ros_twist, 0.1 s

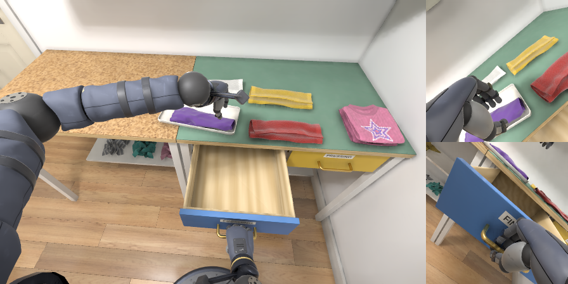R 294 -37 687, 26 3 -97, 96 10 26, 0, tips 16 44 123, 21 57 126, 4 49 123, -12 51 121, -28 58 109. L 607 21 952, 15 -12 -98, -96 20 -17, 31, tips 15 -24 124, 21 -69 125, 4 -69 126, -12 -70 121, -28 -72 110. Base. Head 5 52. Camera 125 6 1402, 61 5 -79, 9 -100 0

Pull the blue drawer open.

right_twist: {linear: {x: 0.000, y: 0.000, z: 0.000}, angular: {x: 0.00, y: 0.00, z: 0.00}}
right_gripper: {position: 0.009}
right_thumb: {thumb_x: -0.007, thumb_y: -0.074, thumb_z: 0.008}
right_index: {index_x: 0.006, index_y: 0.058, index_z: 0.000}
right_middle: {middle_x: 0.000, middle_y: 0.059, middle_z: 0.007}
right_ring: {ring_x: 0.000, ring_y: 0.054, ring_z: -0.001}
right_little: {little_x: 0.001, little_y: 0.027, little_z: 0.000}
left_twist: {linear: {x: 0.000, y: 0.000, z: 0.000}, angular: {x: 0.00, y: 0.00, z: 0.00}}
left_gripper: {position: 0.031}
left_thumb: {thumb_x: 0.000, thumb_y: 0.000, thumb_z: 0.000}
left_index: {index_x: 0.000, index_y: 0.000, index_z: 0.000}
left_middle: {middle_x: 0.000, middle_y: 0.000, middle_z: 0.000}
left_ring: {ring_x: 0.000, ring_y: 0.000, ring_z: 0.000}
left_little: {little_x: 0.000, little_y: 0.000, little_z: 0.000}
cmd_vel: {linear: {x: 0.000, y: 0.000}, angular: {z: 0.00}}
head: {pan: 0.00, tilt: 0.00}
